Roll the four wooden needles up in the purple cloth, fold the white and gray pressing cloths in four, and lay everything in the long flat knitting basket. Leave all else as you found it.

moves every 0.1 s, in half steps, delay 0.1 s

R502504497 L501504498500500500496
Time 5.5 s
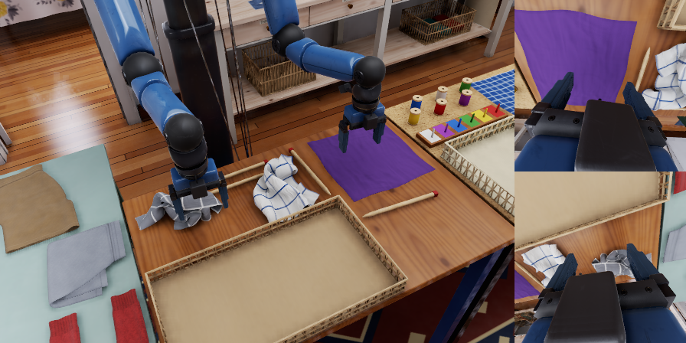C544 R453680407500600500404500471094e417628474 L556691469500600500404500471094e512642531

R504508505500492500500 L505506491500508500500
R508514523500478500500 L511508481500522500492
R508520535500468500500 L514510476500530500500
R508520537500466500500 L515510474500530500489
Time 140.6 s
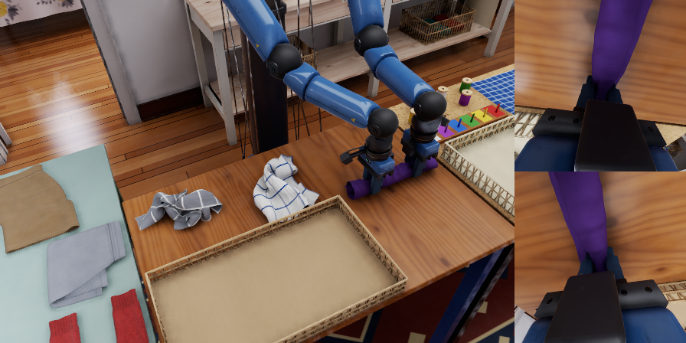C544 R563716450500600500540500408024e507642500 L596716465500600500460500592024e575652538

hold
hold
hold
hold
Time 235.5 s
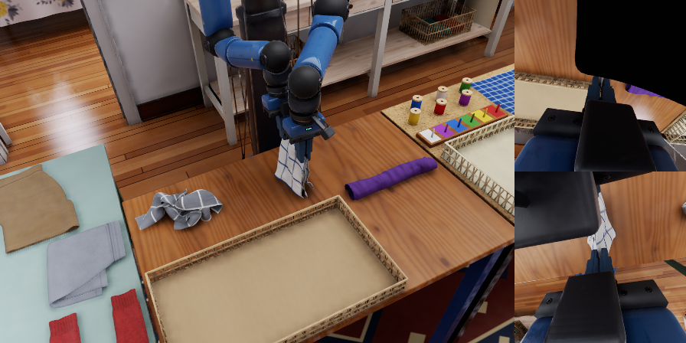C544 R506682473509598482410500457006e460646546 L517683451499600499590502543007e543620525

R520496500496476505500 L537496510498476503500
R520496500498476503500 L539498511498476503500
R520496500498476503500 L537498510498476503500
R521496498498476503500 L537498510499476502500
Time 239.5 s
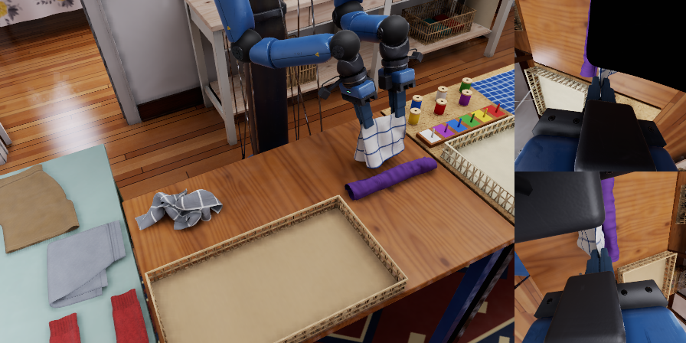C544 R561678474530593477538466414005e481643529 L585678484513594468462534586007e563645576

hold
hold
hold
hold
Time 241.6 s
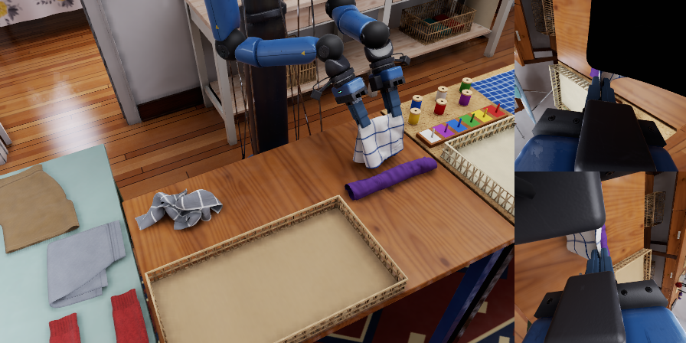C544 R560681478541578452532439428005e467646540 L584681487524578443468562572007e560645597

R494522515491498496500 L491522516492500497500
R494524515492500497500 L493524517492500497500
R493522517496500499500 L493522517494500498500
R493522517 L493522517
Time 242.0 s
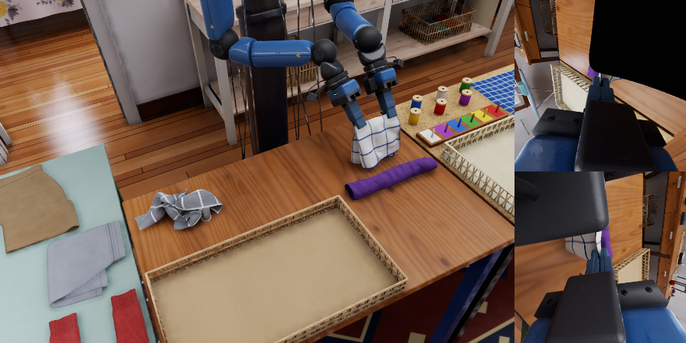C544 R558685482543574448531434431005e461646542 L582685491526574439470567568005e559644605

R494522515 L493524517
R493524517 L493524517
R491524518 L493524520
R491524518 L493522520
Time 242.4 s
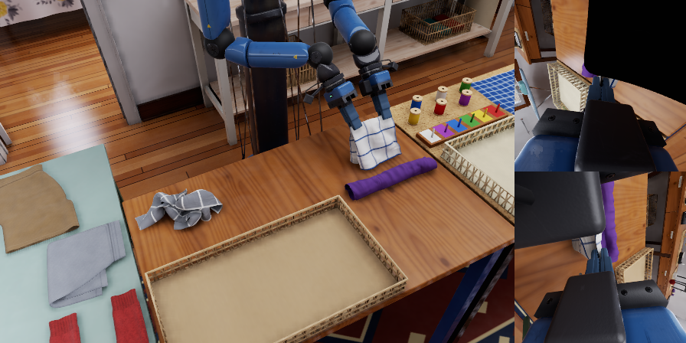C544 R556689486543574448531434432005e458646544 L580690496526574438470567568005e559643609

R492524521 L493522520
R491524518 L493524520
R491526518 L491526518
R493526520 L493528520
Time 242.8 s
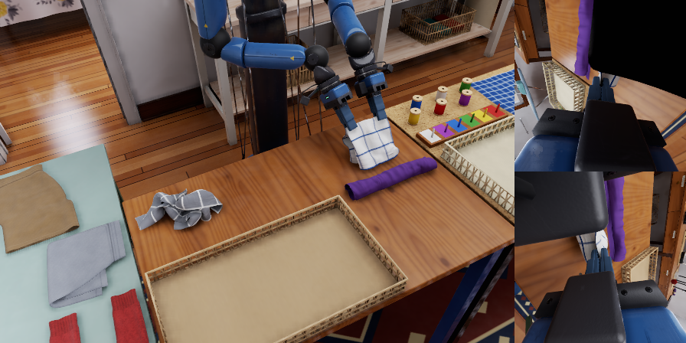C544 R554694491543574448531434432005e455646545 L578694501526574438470567567005e560641614

R492528521 L493528520
R492528521 L492528521
R490528520 L491528523
R490528520 L492528521
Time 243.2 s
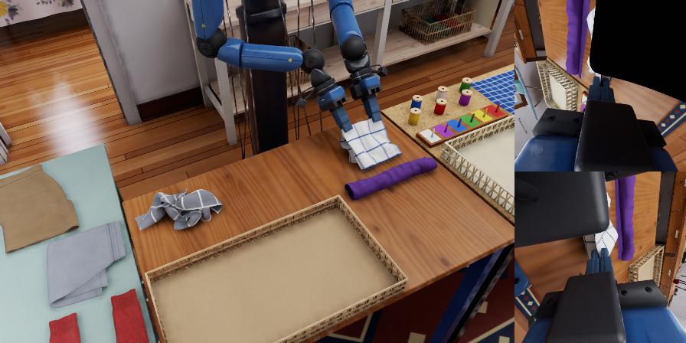C544 R552700497543574448531434432005e452645545 L575700506526574438470567568005e562640618

R490528520 L492526521
R492528521 L492526521
R492526521503500500500 L492528521502500501500
R491528523 L493528522
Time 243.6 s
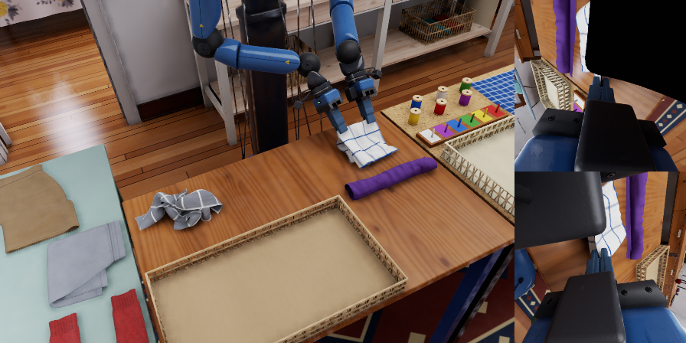C544 R550704501543574448531434432005e449645545 L573705511526574438470567568005e564639621

R489528522503500502500 L493526522504500501500
R491526523 L493526522
R491524523503500502500 L492524521503500502500
R490522520504500501500 L493522520
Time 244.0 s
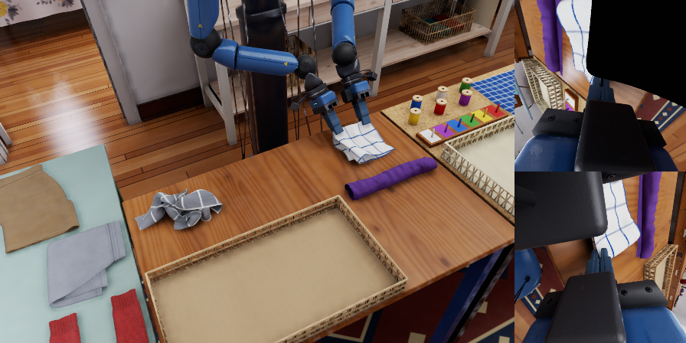C544 R547710507542575449531435430005e448645544 L571710516526576440469565569005e566638623

R493518517504500501500 L496518519503500502500
R495514514503500502500 L496516515504500501500
R494512511505500504500 L496512512504500501500
R494512511 L497510510506500502500
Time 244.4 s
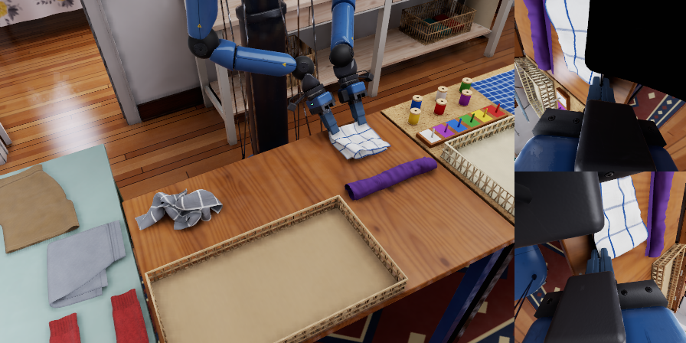C544 R546713511541577451532438429005e447645543 L569713521525577442468563571005e568637624

R498508506 L501508506
L503506500502500501500
R501504498502498501500
hold
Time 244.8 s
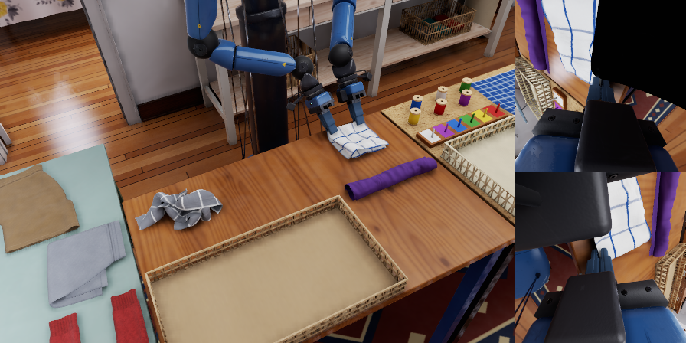C544 R545714512541578452533439428005e446644543 L568714522524578443468562572005e569637625

hold
R501502496503500500500 L504504498502500501509
R501502496504500501507 L504504498504500501510
R501502498505500504500 L503502500506500502507
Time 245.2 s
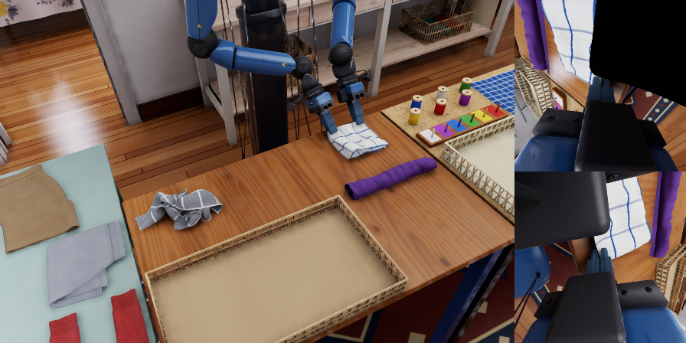C544 R545713512541579454533440427005e446644543 L568714522524579443468561572009e568637624

R503500500506500502515 L502500497506500505505
R501498498506500502500 L502500497506500505500
R498500499508500503507 L501498498508500503509
R498498499509500504500 L502496501510500503500
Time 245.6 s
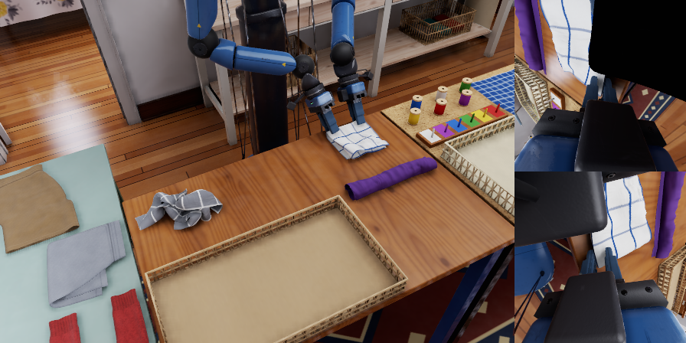C544 R545713513539581457534444425022e447644544 L568713522522582447466557575012e567637624

R499496502512500507500 L502494504512500504507
R498492506514500508500 L500492507514500505500
R497488508514500505500 L497490508515500506500
R497484508514502505500 L497488508515500506500
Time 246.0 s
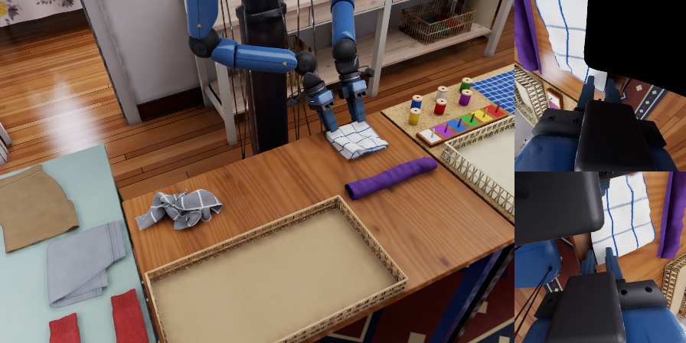C544 R544710514535587466536454419022e447645545 L567711524519588457464547581023e565638623

R498484506515502506503 L498482506515500506500
R500478503518500509500 L500476503518500509500
R501470498523500512504 L503470500522500511503
R502460494526500512500 L504462495524500511500
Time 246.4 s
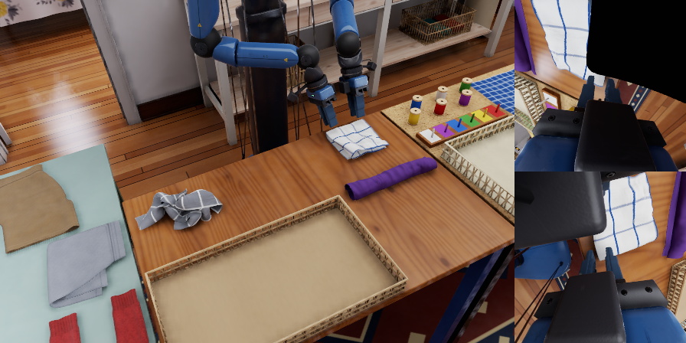C544 R544705516530592476538466414022e451645545 L567706525514593467462536585023e562639620

R503458492523500509500 L502460494524500511500
R502476494515498506500 L502474494515500506500
R502494497
hold
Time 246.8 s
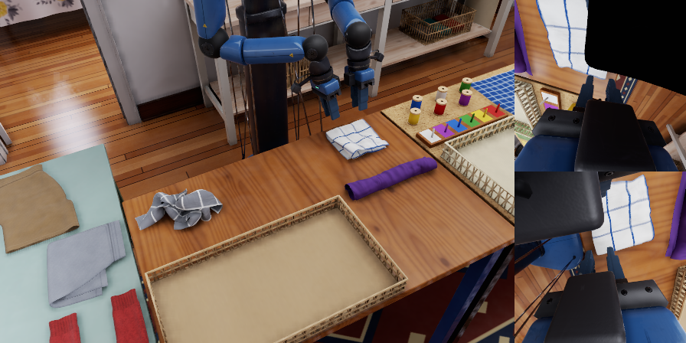C544 R544698515525596490540481411026e455646544 L567698525508598480460521589026e560641613

hold
hold
hold
hold
